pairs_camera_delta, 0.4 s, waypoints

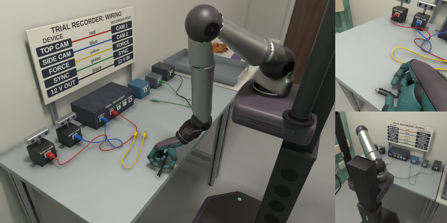R -27 214 942, -17 98 11, -95 -19 25, 10, tips 17 29 106, 17 65 108, 6 43 74, -10 40 66, -22 39 59. Base. Camera 1502, 3 -84 -54

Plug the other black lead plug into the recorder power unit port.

position x=-4 y=+22 z=+1 grip=-1 thumb thumb_x=+0 thumb_y=+0 thumb_z=+0 index index_x=+0 index_y=+0 index_z=+0 middle middle_x=+0 middle_y=+0 middle_z=+0 ring ring_x=+0 ring_y=+0 ring_z=+0 little little_x=+1 little_y=+0 little_z=-1 | base forward=+0 left=+0 turn_left=+0.0
